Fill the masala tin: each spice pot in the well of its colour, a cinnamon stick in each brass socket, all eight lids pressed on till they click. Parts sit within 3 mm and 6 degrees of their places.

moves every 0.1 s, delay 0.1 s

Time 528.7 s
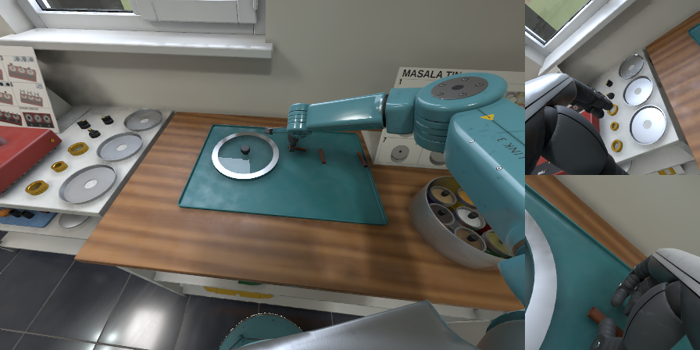C551 R533621384501600505525495597008t517531606i518564608m506543574e578544316 L389525282500600500520500402096t515512623i521394624m504394625e377516200 E489550

R500508500
R501503500
hold
Rt500502501i500497500
Rt500504501i500495500
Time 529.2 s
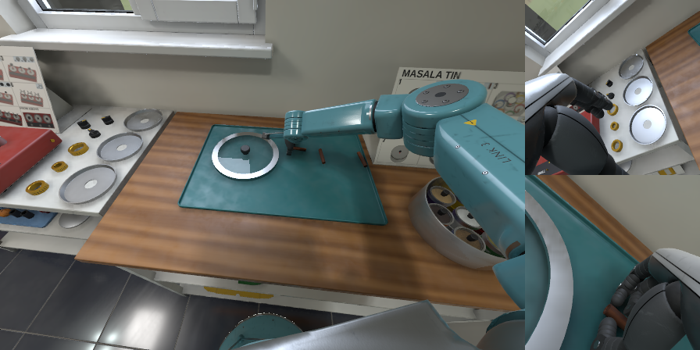C550 R531625385501600505525495597008t517531606i518564608m506543574e575545316 L389525282500600500520500402096t515512623i521394624m504394625e377516200 E489550

hold
Ri501495500
Ri501495500
Ri500499500
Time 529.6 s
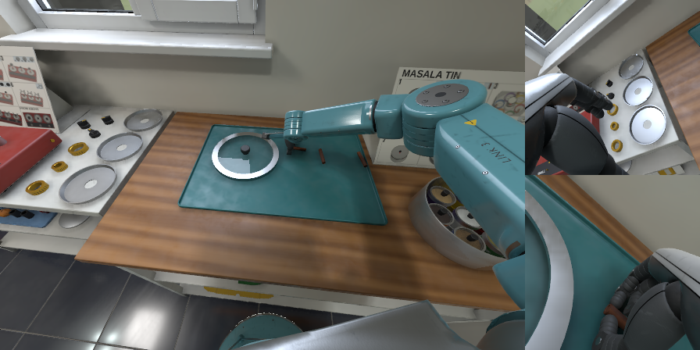C550 R531625384501600505525495597002t517534606i518560608m506543574e575545316 L389525282500600500520500402096t515512623i521394624m504394625e377516200 E489550

Rt501499500i500499499
Rt501501499i500498498m500500497
hold
Rt501502499i501496499m500500497
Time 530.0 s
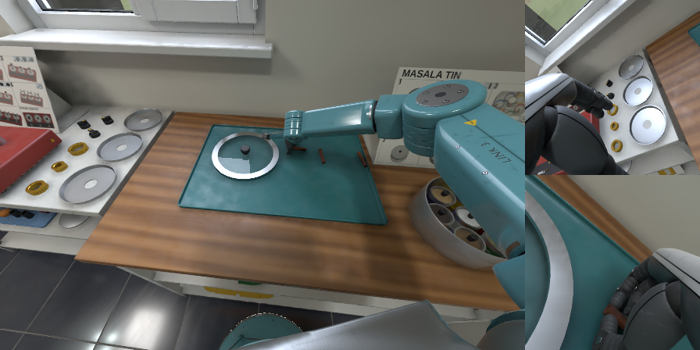C550 R531625384501600505525495597002t517534605i518558607m506543573e575545316 L389525282500600500520500402096t515512623i521394624m504394625e377516200 E489550

Rm500500497
Rt500502500m500500497
Ri500497499m500500497
R500501500m500500497
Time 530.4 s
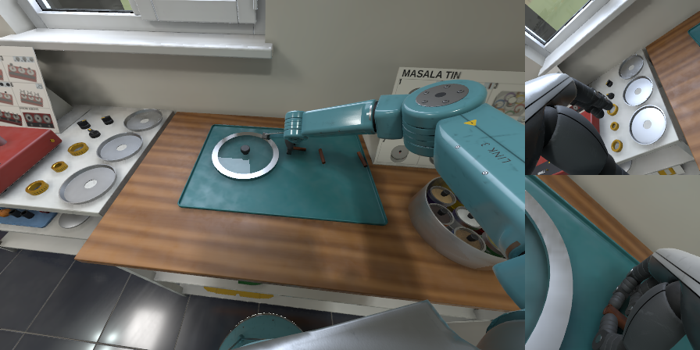C550 R531625385501600505525495597001t518535605i519557607m506543569e576545316 L389525282500600500520500402096t515512623i521394624m504394625e377516200 E489550

R500497500
R501490500m500500497
R501482500
R500478500t501503499i501496499m500501498
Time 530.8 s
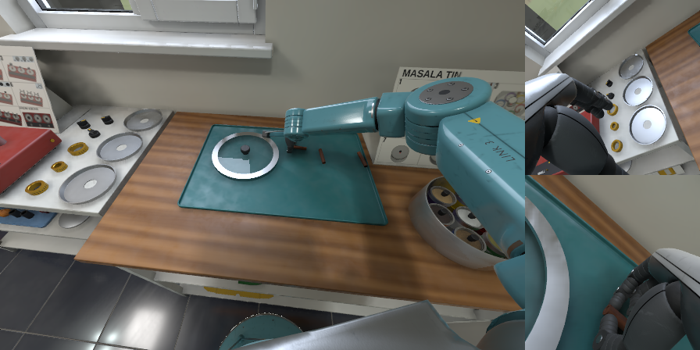C551 R532622384501600505525495597001t517534606i518557608m506544566e576544316 L389525282500600500520500402096t515512623i521394624m504394625e377516200 E489550

R500483500
R501491500
hold
hold
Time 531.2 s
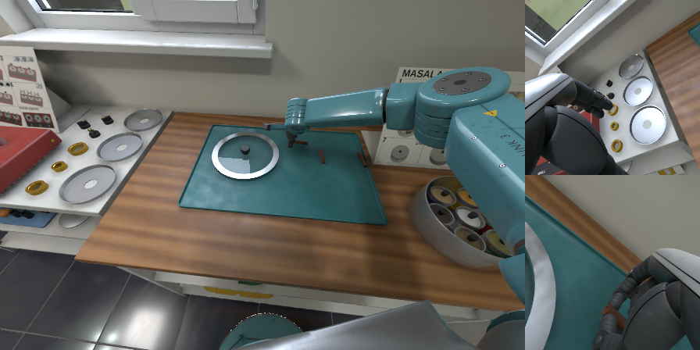C551 R532617384501600505525495597001t518534606i519557608m506544564e578541316 L389525282500600500520500402096t515512623i521394624m504394625e377516200 E489550

hold
R509492496500504502500
R520485491501508504500e522487495
R535484485502513506500e536486490
R546489480502516507500e543490486
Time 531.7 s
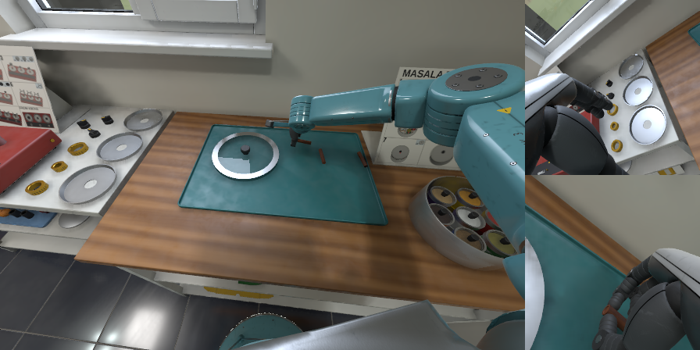C551 R535614383499600506530495595001t518534606i519557608m506544564e583539315 L389525282500600500520500402096t515512623i521394624m504394625e377516200 E489550

R553493478503517507500e548495481
R554495477504517507500e549498476
R554498476504517507500e545500474
R554499477504517506500
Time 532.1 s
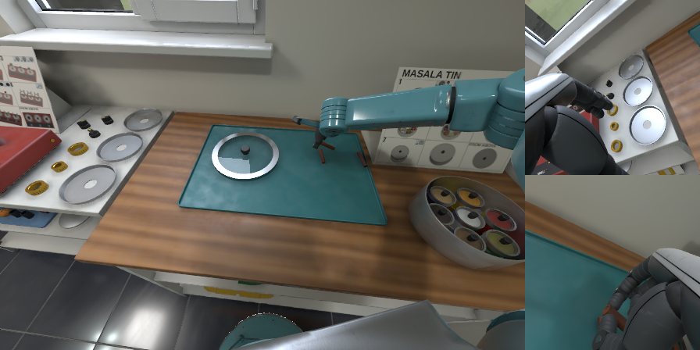C551 R555610374491599512552495585001t518534606i519557608m506544564e602536307 L389525282500600500520500402096t515512623i521394624m504394625e377516200 E489550

R554499478504517506500
R554500479505517506500
R554500480505517505500
R555499482506517505500
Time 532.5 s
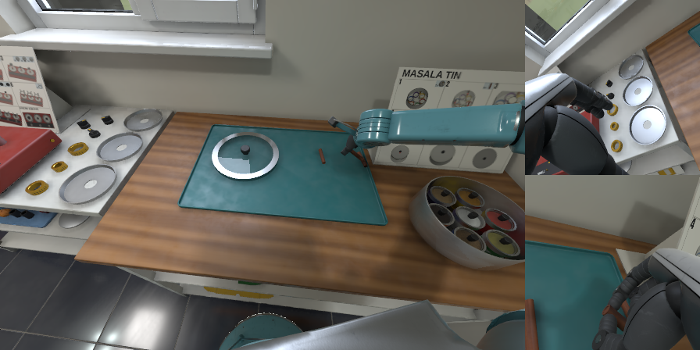C551 R578609365485597522572495570001t518534606i519557608m506544564e619537294 L389525282500600500520500402096t515512623i521394624m504394625e377516200 E489550

R555499484506518505500e525502466
R556499486506518504500
R556499490507517503500
R556500492507517503500
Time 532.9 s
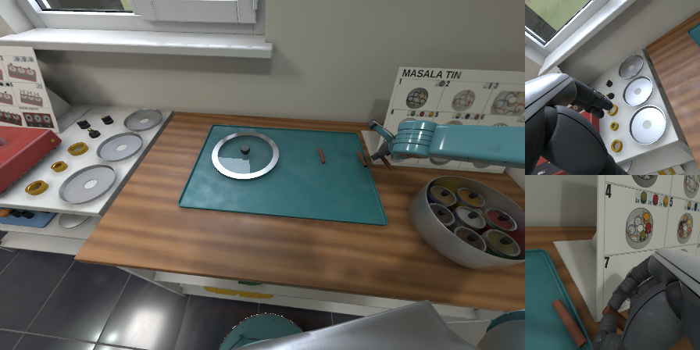C551 R601608359486593533587496549001t518534606i519557608m506544564e630539279 L389525282500600500520500402096t515512623i521394624m504394625e377516200 E489550

R552500492507516503500
R544501491506514502500
R531501486505510501500
R519499481502506500500
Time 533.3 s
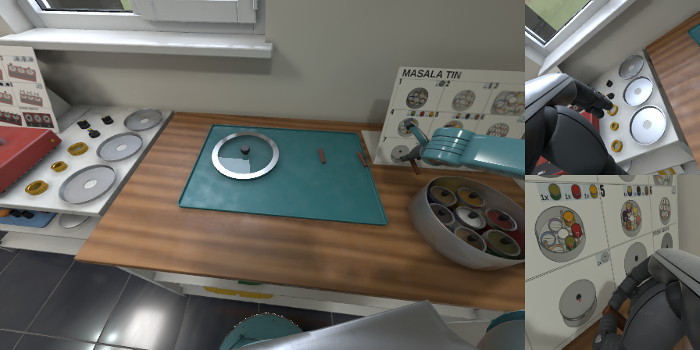C551 R622608356491589545596496528001t518534606i519557608m506544564e636541268 L389525282500600500520500402096t515512623i521394624m504394625e377516200 E489550

R510492483498503499500
R505484488493501498500
R503479489489501497500
R504479486485501496500
